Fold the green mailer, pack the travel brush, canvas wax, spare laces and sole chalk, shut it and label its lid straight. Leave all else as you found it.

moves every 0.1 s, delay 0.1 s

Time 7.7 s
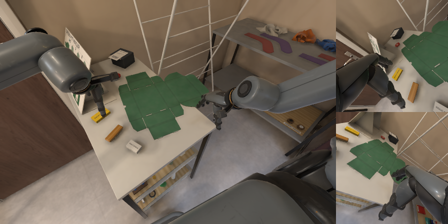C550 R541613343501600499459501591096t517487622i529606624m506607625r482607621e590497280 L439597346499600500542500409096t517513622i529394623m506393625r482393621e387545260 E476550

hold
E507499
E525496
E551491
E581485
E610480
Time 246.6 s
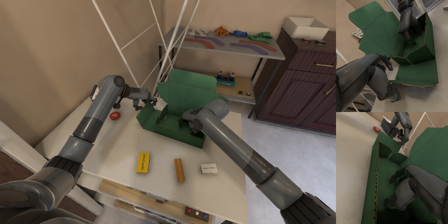C545 R525644366500600500439500579029t517516623i526578625m506544575r487540566e582604271 L473632394517597519407522472023t520481606i527425609m506456575r487460567e424609298 E517545

R499516500 L500503502t500499501
L497503503t500500501
Ri500504501 L485506509500500501500t499500501
L474510514501501501500t499500501
L475518513501501501500t498501501
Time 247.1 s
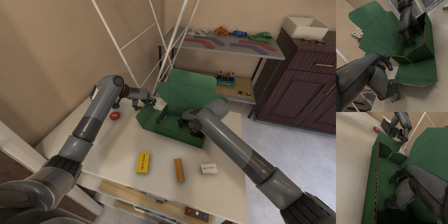C545 R525644366500600500439500579029t517515623i526578625m506544575r487540566e582604271 L468633396516597519406521472023t520481607i527425609m506456575r487460567e423607299 E517545

L482526510
L491531506t498501500
L499530503
L506520500
R500516499 L511508498
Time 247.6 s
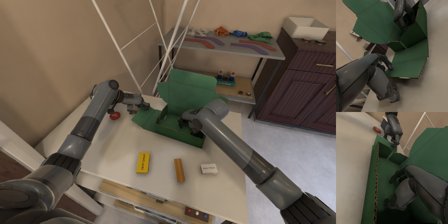C545 R525644366500600500439500579029t517515623i526577625m506544575r487540566e582604271 L462646398516597520406521473024t518482608i527425609m506456575r487460567e424608298 E517545

L513502496500500498500
L512500496501500495500e506508492
Rt504505501 L509498498502501495500t500501500
L507495499502501497500
R500516499 L507485500501501499500
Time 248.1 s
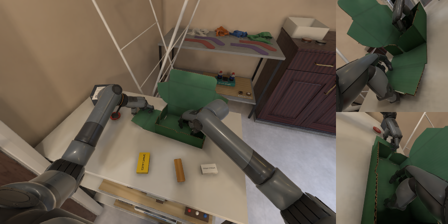C545 R525644366500600500439500579029t517515624i526578625m506544575r487540566e582604271 L468645396521595522407526474025t517482608i527425609m506456575r487460567e426611295 E517545

L510474499
L516465497500500500500
L522462494t500499500
Rt504504500 L525468492
L525478492
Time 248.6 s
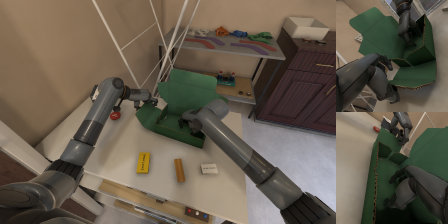C545 R525644366500600500439500579029t517516624i526578625m506544575r487540566e582604271 L477628393521595523407527475025t517483608i527425609m506456575r487460567e425610296 E517545

Rt504504499 L526483492
Rt505504499 L526484492
L528489491
L530495490
L530498490
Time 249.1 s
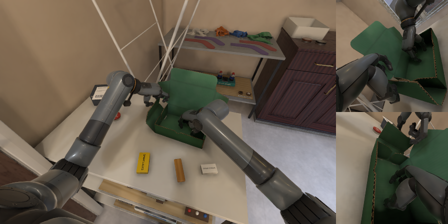C545 R525644366500600501439499579029t517515623i526578625m506544575r487540566e582604270 L491618387521595523407527475025t517483608i527425609m506456575r487460567e429612296 E517545

L525496492t501499500
Ri500504501 L500488499
L472480507499501499500t501502500i500497500e491494505
L457479512498504497500t501508507i501492507
Rt504504501 L453484514497508496500t501515514i501487514
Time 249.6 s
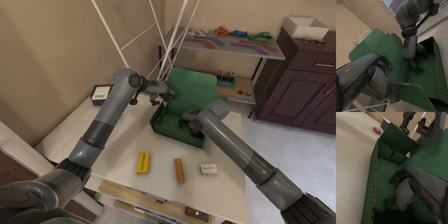C545 R525644366499600501439499579029t517515623i526578625m506544575r487540566e582605270 L491611385523595522407528476026t517483608i527424609m506456575r487460567e427610298 E517545

R500516500 L453491515496511494500t500514515i501490514
L454497515495513492500t499505507i500497504
Ri500504500 L454506515494514491500t499501502i500498503
L454514514494514490500t500506500i501492501
L455520512494513490500t500513501i501486502
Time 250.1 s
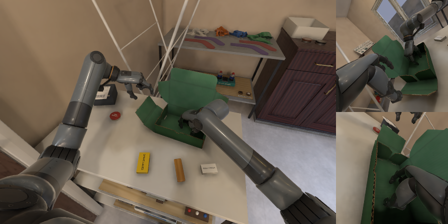C545 R525643366500600500439499579029t518515624i526577625m506544575r487540566e582604271 L467608390539592508408540495045t517496623i527411624m506456575r487460567e422599307 E517545

Rt503504500 L459522511495511491500t500515499i501489500
R501516499 L475516508496507495500t500511499i501491499
L492508504498503499500
hold
Rt502504500i500505500
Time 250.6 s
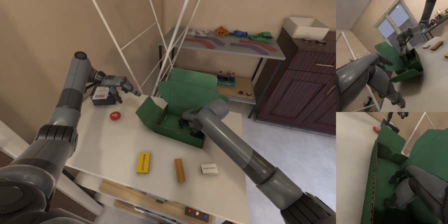C545 R525643366500600500439500579029t518515624i526577625m506544575r487540566e582604270 L453614392550586496414550505070t517513622i529396624m506456575r487460567e422590313 E517545

Rt502503500
hold
L500503503
L500503504
hold
Rt501502500
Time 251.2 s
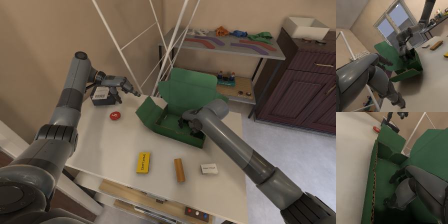C545 R525644366500600500439500579029t518516624i526578625m506544575r487540566e582604271 L453614393549587496413550505070t517513622i529396624m506456575r487460567e423590314 E517545

hold
hold
hold
Ri500503501
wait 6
Rt500502500
Rt500502501i500504500 L497509503t500495502i500505501
L492524503t500490502i499510501
L489534503t500489501i499510500
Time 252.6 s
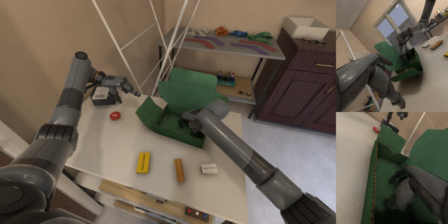C545 R525644366500600500440499580029t517515624i526578625m506544575r487540566e582604271 L452617393549587496413550505066t517511623i528400625m506456575r487460567e423590314 E517545

L490537504500500501500t500488501i499508499
L496533502i499507499
L508524498i500504500
L516517496t500497498i500505500
L520513495t500501500i500502500
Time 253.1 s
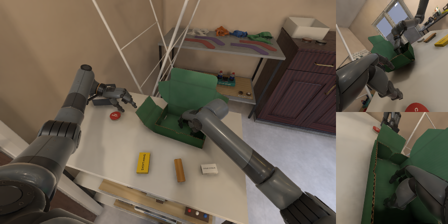C545 R525643366500600500440500580029t517515624i526578625m506544575r487540566e582604271 L451632392549587497413549505046t517497624i527412625m506456575r487460567e425592314 E517545

L520504496t500491500i499514499m500500498r500500498
Rt500501500 L520493496499499499500t500498500i500502500m500499500r500499500
L520485496499501499500m500500501r500500501
Ri500503501 L521486495500504500500t499500499m500500501r500500501
L523488496500506500500
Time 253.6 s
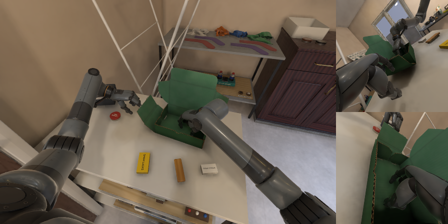C545 R525644366500600500440500580029t517515624i526578625m506544575r487540566e582604271 L462629388549587496413549506039t517493624i527418625m506456575r487460567e426599309 E517545

L523489496499507500500t500498500
L524490496500508501500t500499500
L525494496500508501500
Rt500502499 L526496495500507501500i500499500
L526498495499507501500
